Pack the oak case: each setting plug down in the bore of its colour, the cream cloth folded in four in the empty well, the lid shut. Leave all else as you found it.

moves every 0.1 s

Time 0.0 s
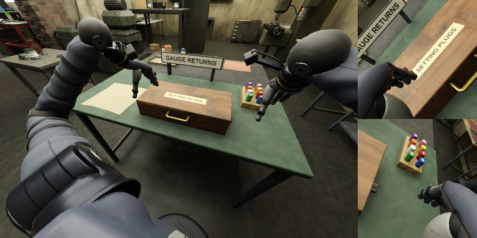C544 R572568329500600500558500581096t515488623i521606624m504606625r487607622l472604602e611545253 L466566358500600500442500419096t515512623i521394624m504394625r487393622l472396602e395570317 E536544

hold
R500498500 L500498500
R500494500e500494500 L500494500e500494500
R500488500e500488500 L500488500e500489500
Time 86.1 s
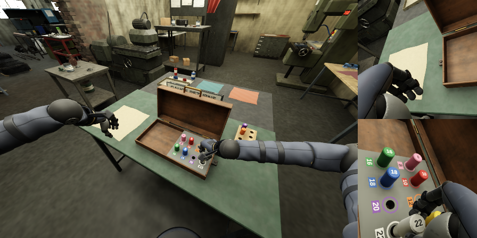C542 R534644334500600500466500594022t514526624i523564625m505562625r489543556l478542551e617574286 L425604340500600500500500400034t515478624i521428625m504429625r487427622l472426609e366560260 E500542

R499504501501500499500
R500506500
R500506500
R500505500
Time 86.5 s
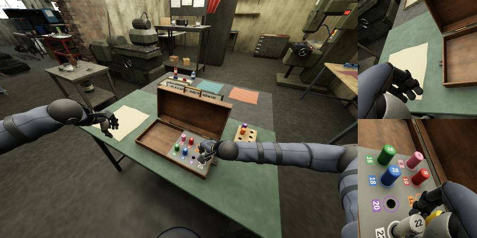C542 R534647334501600501466500594022t514526624i523564625m505562625r489543556l478542551e617576287 L425604340500600500500500400034t515478624i521428625m504429625r487427622l472426609e366560260 E500542

R500505500
R501503500
hold
hold
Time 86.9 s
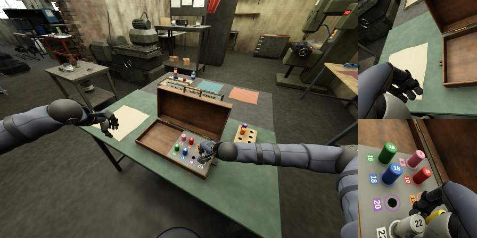C542 R534648334501600501466500594022t514526624i523564625m505562625r489543556l478542551e616576287 L425604340500600500500500400034t515478624i521428625m504429625r487427622l472426609e366560260 E500542

R500505499
R500510499
R500511500
R500511500t501514496i499493498m500492497
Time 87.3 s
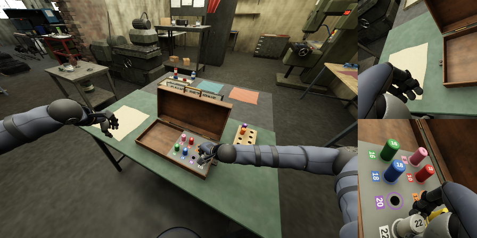C542 R534652334501600501466500594022t514526624i523564625m505562625r489543556l478542551e616578287 L425604340500600500500500400034t515478624i521428625m504429625r487427622l472426609e366560260 E500542

R500507500t500505499i500498499m500497499
Rt500499500i500501500m500501500
Rt500498500i500503500m500502500
Rt500497500i500503500m500503500
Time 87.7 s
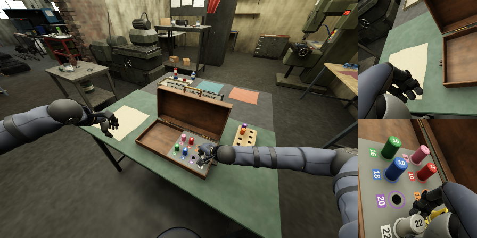C542 R534654335501600501466499594026t514524624i524565625m505564625r489543556l478542551e616579287 L425604340500600500500500400034t515478624i521428625m504429625r487427622l472426609e366560260 E500542

Rt500496500i500504500m500504500
Rt500494500i500507500m500509500r500500503l500499504
Rt501497500i500506500r500499504l500499503
Rm501505500r500498507l501498505
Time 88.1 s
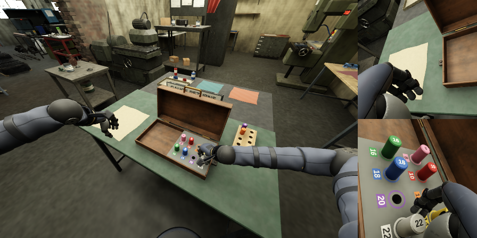C542 R534654334501600501466500594038t514519624i524572625m505572625r490542559l478541553e615579287 L425604340500600500500500400034t515478624i521428625m504429625r487427622l472426609e366560260 E500542

Rr500499504l501500503
R500497500r500501503l500501503
R500483500t500501500r500500502l500500502
R502467500r500500502l500500502e505479501
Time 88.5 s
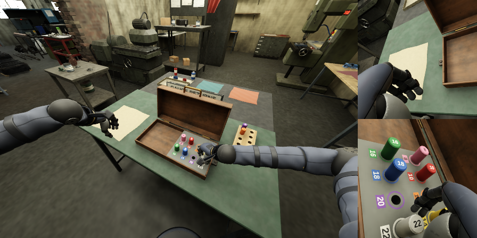C542 R534651334501600501466499594039t515519624i524573625m506574625r490542563l478540557e616578286 L425604340500600500500500400034t515478624i521428625m504429625r487427622l472426609e366560260 E500542

R511459501e512474494
R522461502r500499501l501500501e519475484
R536475503e523480474
R547490505499500500500r500499501e526485466
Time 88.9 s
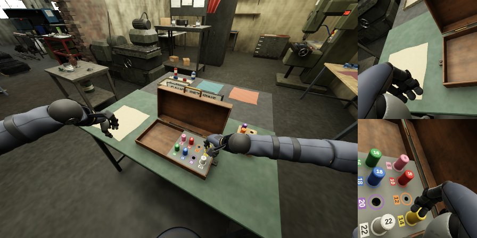C542 R544636335501600501466499594039t515520624i524573625m506574625r490540565l479540559e624568280 L425605340500600500500500400034t515478624i521428625m504429625r487427622l472426609e367560260 E500542

R552498506l500499501e524490463
R553500507e520489465
R551500510
R549500514500500501500
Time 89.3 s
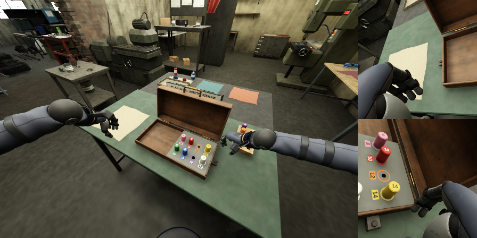C542 R566635339501600500466500594039t515520624i524573625m506574625r490540566l478539560e632563265 L425604340500600500500500400034t515478624i521428625m504429625r487427622l472426609e366560260 E500542

R548500520
R546500526
R541500532
R536500537
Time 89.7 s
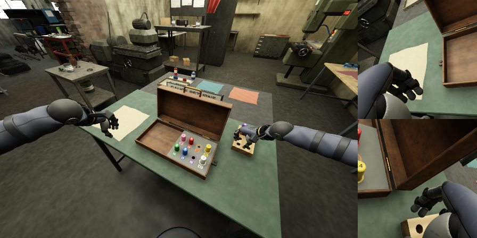C542 R586635350500600500466500594039t515520624i524573625m506574625r490540566l478539560e634562262 L425604340500600500500500400034t515478624i521428625m504429625r487427622l472426609e366560260 E500542

R531500541
R528500543
R527500544e484503531
R527500544
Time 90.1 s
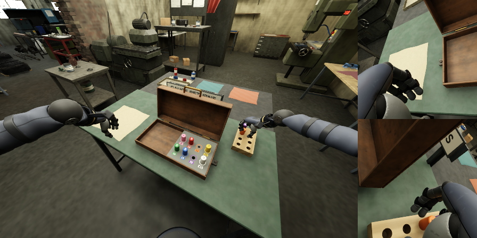C542 R598635366500600500466500594039t515520624i524573625m506574625r490540566l478539560e629563273 L425604340500600500500500400034t515478624i521428625m504429625r487427622l472426609e366560260 E500542

R527502544500500499500
R525507542
R518518531
R511528517
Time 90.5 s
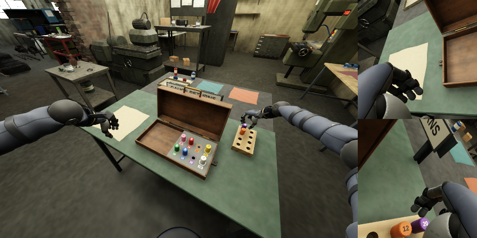C542 R610639386500600500466500594039t515520624i524573625m506574625r490540566l478539560e617570288 L425605340500600500500500400034t515478624i521428625m504429625r487427622l472426609e366560259 E500542

R505521507
hold
hold
R501500499500500500500
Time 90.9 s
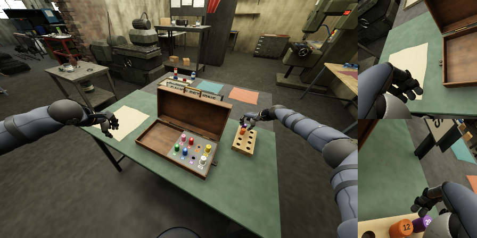C542 R611644388500600500466500594039t515520624i524573625m506574625r490540566l478539560e613574291 L425605340500600500500500400034t515478624i521428625m504429625r487427622l472426609e366560260 E500542

R500500500
hold
hold
hold
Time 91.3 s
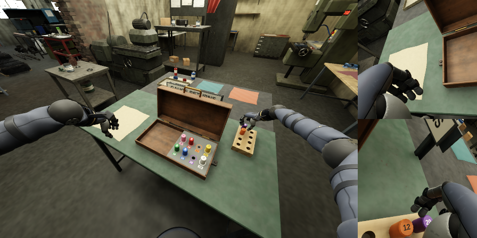C542 R611644388500600500466500594039t515520624i524573625m506574625r490540566l478539560e613574291 L425605340500600500500500400034t515478624i521428625m504429625r487427622l472426609e366560259 E500542

R501509500
R501519500
R500522500
R499519500
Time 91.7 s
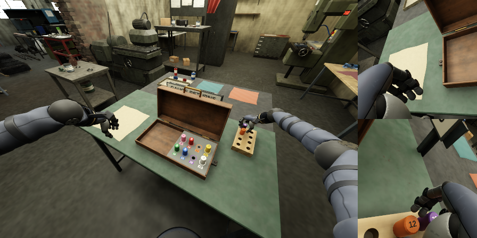C542 R611650388500600500466500594039t515520624i524573625m506574625r490540566l478539560e610578292 L425605340500600500500500400034t515478624i521428625m504429625r487427622l472426609e366560260 E500542

R500511500
hold
hold
Rt500504500i500496500m500496500
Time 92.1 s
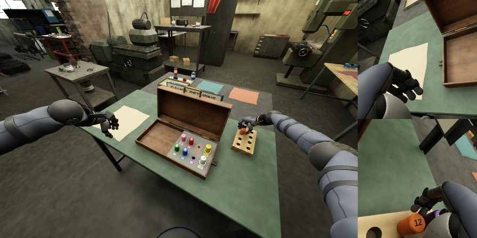C542 R611654388500600500466500594039t515520624i524573625m506574625r490540566l478539560e609580293 L425605340500600500500500400034t515478624i521428625m504429625r487427622l472426609e366560260 E500542

R500500500t500505500m500495500
Rt500505500i500495500m500495500
Rt500504500i500495500m500495500
Rt500504500i500496500m500495500
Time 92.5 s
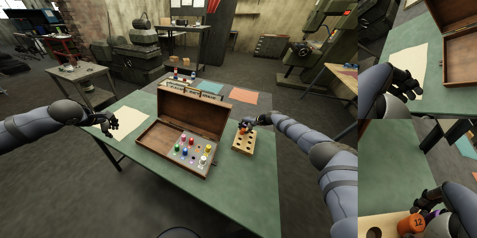C542 R611654388500600500466500594028t515525624i524568625m506568625r490540566l478539560e609580293 L425605340500600500500500400034t515478624i521428625m504429625r487427622l472426609e366560260 E500542

Rt500504500i500495500m500495500
Rt500499500i500501500m500498500
Rt500508498i499497499m500497499l501500499
Rt501516496i499493498m500494497r500500497l501500497
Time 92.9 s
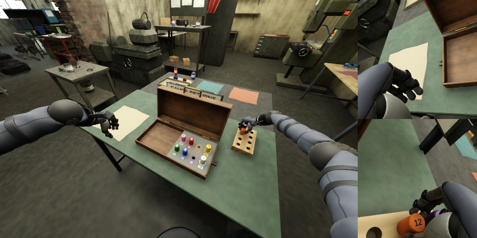C542 R611654388500600500466500594025t515526625i524566625m506565626r490540566l478539559e609580293 L425605340500600500500500400034t515478624i521428625m504429625r487427622l472426609e366560260 E500542

Rt502521493i499490497m499491496
R500497500t502520494r500500497l501500497
R500483500i498489497m500490496r500500497l501501498e509488497
R500466499l501501498e516477493
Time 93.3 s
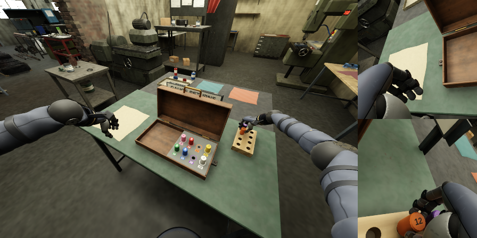C542 R611651388500600500466500594022t515528624i524566625m506564625r490540562l479539556e611578292 L425605340500600500500500400034t515478624i521428625m504429625r487427622l472426609e366560259 E500542

R498455495r500500497l500500498e521471488
R494452490e522470484
R486463477r500501497l500500498e527474473
R479477465e529479466
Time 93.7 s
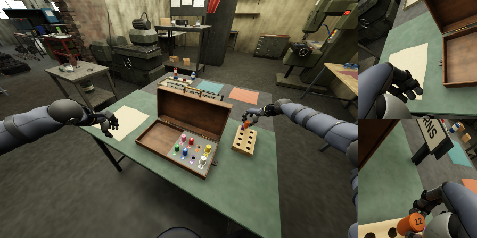C542 R608632383500600500466500594022t515528624i524566625m507564625r490540559l479540553e621565284 L425605340500600500500500400034t515478624i521428625m504429625r487427622l472426609e366560260 E500542

R475490458e526484464
R473496456r500501498l500501499e521489466
R472500455e517492470
R472500456
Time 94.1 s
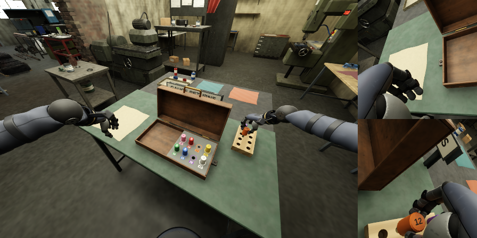C542 R597630364500600500466500594022t515528624i524566625m507564625r490541557l478541552e631560269 L425604340500600500500500400034t515478624i521428625m504429625r487427622l472426609e366560260 E500542

R468500459r500502499l500501499
R464500463
R458500472
R453500483
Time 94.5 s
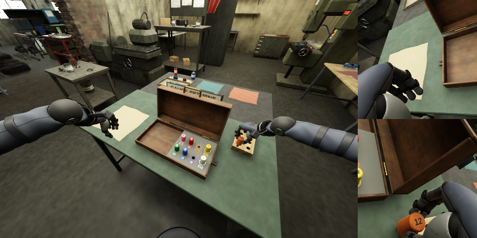C542 R581630348500600500466500594022t515528624i524566625m507564625r490543556l478542551e634560262 L425604340500600500500500400034t515478624i521428625m504429625r487427622l472426609e366560260 E500542

R450500496
R449500507
R450500515e478501541
R451500518e473499543
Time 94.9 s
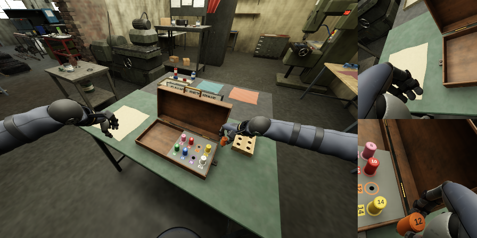C542 R559630349500600500466500594022t515528624i524566625m507564625r490543556l478542551e627561276 L425604340500600500500500400034t515478624i521428625m504429625r487427622l472426609e366560260 E500542

R452499519
R453501519
R457513517
R464525515
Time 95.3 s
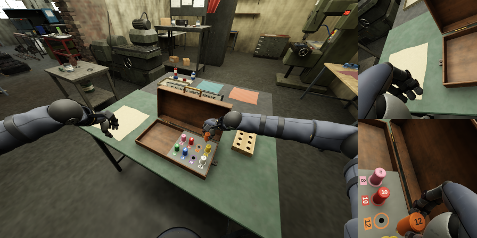C542 R539632358500600499466501594022t515528624i524566625m507564625r490543556l478542551e613564293 L425605340500600500500500400034t515478624i521428625m504429625r487427622l472426609e366560260 E500542

R479532509
R493533503e490515506
R500522499
hold
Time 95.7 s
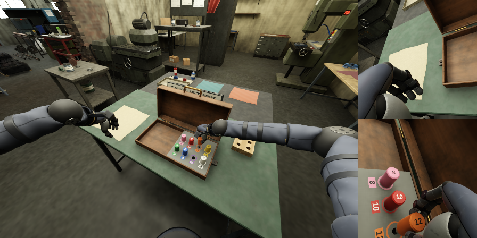C542 R533645360500600499466501594022t515528624i524566625m507564625r490543556l478542551e607570297 L425604340500600500500500400034t515478624i521428625m504429625r487427622l472426609e366560259 E500542

hold
hold
R500502501501500501500
R501504500502500502500
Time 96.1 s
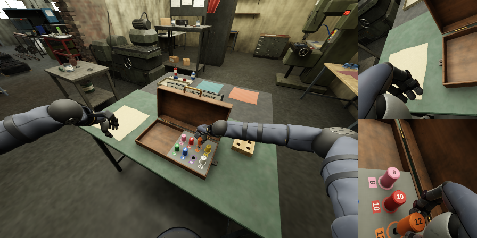C542 R533645360499600500466500594022t515528624i524566625m507564625r490543556l478542551e607570297 L425604340500600500500500400034t515478624i521428625m504429625r487427622l472426609e366560260 E500542

R502505500
R501506499
R500506500
R500505500
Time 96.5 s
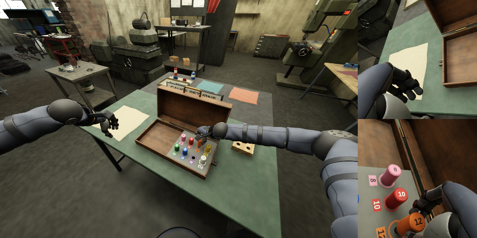C542 R533648360498600501466498594022t515528624i524566625m507564625r490543556l478542551e607572296 L425604340500600500500500400034t515478624i521428625m504429625r487427622l472426609e366560260 E500542

R500503500
hold
hold
R500500500
R500501500
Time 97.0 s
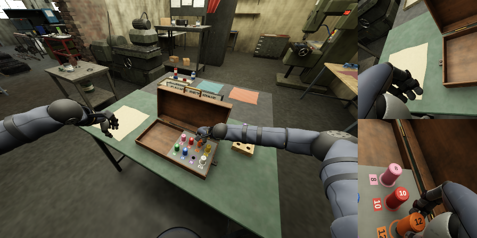C542 R533648360498600501466498594022t515528624i524566625m507564625r490543556l478542551e607573296 L425604340500600500500500400034t515478624i521428625m504429625r487427622l472426609e366560260 E500542

R500505500
R500509500
R500511500
R500511500t502515496i499492498m499493498
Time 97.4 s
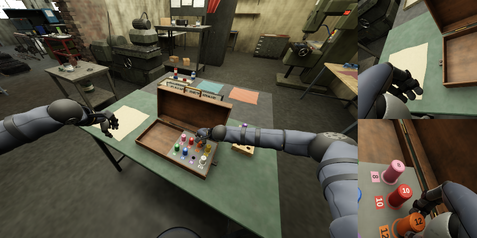C542 R533651360498600501466498594022t515528624i524566625m507564625r490543556l478542551e606575296 L425604340500600500500500400034t515478624i521428625m504429625r487427622l472426609e366560260 E500542

R500507500t501505499i500497499m500498499
Rt500499500i500501500m500501500
Rt500498500i500502500m501502500
Rt500497500i499503500m500503500
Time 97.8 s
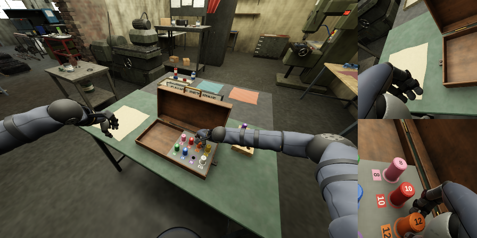C542 R533654360498600501466498594025t515527624i524567625m506565625r490543556l478542551e606576297 L425604340500600500500500400034t515478624i521428625m504429625r487427622l472426609e366560260 E500542

Rt500496500i500504500m500504500
Rt500494500i500506500m500507500r500498504l501498504
Ri500504500m500506500r500499504l500499503
Rr500498507l500498505
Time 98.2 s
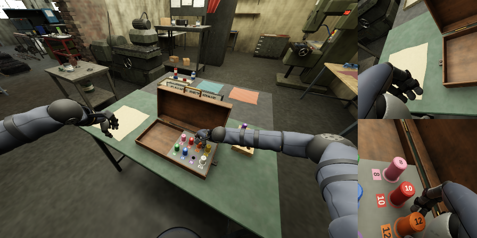C542 R533654360498600501466498594036t515521624i524573625m507571625r490542558l478540553e606576296 L425604340500600500500500400034t515478624i521428625m504429625r487427622l472426609e366560260 E500542

Rt500499500l500500503
R500497500r500500503l500500503
R500482500r500500502l501500502
R502466499r500500502
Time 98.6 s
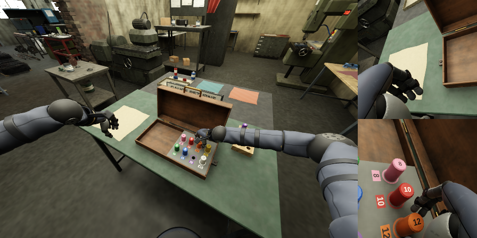C542 R533651360498600501466498594039t515519624i524573625m507574625r490541564l478540558e607574296 L425604340500600500500500400034t515478624i521428625m504429625r487427622l472426609e366560259 E500542

R509460496500501500500l500500501e514475494
R518463492500503500500r500500501l500500501
R532476487499509500500
R542490482499513500500
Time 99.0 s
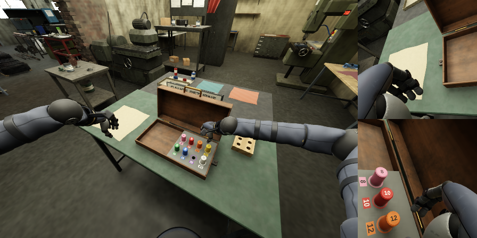C542 R539636358498600502469497595039t515519624i524573625m507574625r490541565l478540559e615566291 L425604340500600500500500400034t515478624i521428625m504429625r487427622l472426609e366560260 E500542

R548497480499514499500l500499501
R550499480499514499500e526495467
R550500482499514500500e524493466
R550500485499515500500
